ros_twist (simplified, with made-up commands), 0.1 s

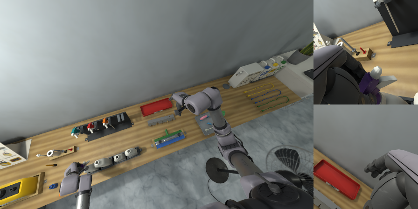R 461 -235 475, 0 0 -100, 100 0 0, 96, tips 15 -12 123, 26 105 124, 5 106 125, -16 106 122, -40 102 103. L 372 479 183, -1 0 -100, -79 -61 1, 11, tips 16 -31 124, 21 -57 125, 5 -56 124, -11 -40 61, -27 -38 55. Base. Camera 221 -23 1040, 45 -17 -88, -35 -94 0

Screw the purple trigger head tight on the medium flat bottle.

right_twist: {linear: {x: 0.000, y: 0.000, z: 0.000}, angular: {x: 0.00, y: 0.00, z: 0.00}}
right_gripper: {position: 0.096}
right_thumb: {thumb_x: 0.000, thumb_y: 0.000, thumb_z: 0.000}
right_index: {index_x: 0.000, index_y: 0.000, index_z: 0.000}
right_middle: {middle_x: 0.000, middle_y: 0.000, middle_z: 0.000}
right_ring: {ring_x: 0.000, ring_y: 0.000, ring_z: 0.000}
right_little: {little_x: 0.000, little_y: 0.000, little_z: 0.000}
left_twist: {linear: {x: -0.007, y: -0.004, z: -0.001}, angular: {x: -0.01, y: -0.01, z: -1.67}}
left_gripper: {position: 0.000}
left_thumb: {thumb_x: 0.000, thumb_y: 0.000, thumb_z: 0.000}
left_index: {index_x: 0.000, index_y: 0.000, index_z: 0.000}
left_middle: {middle_x: 0.000, middle_y: 0.000, middle_z: 0.000}
left_ring: {ring_x: 0.000, ring_y: 0.000, ring_z: 0.000}
left_little: {little_x: 0.000, little_y: 0.000, little_z: 0.000}
cmd_vel: {linear: {x: 0.000, y: 0.000}, angular: {z: 0.00}}
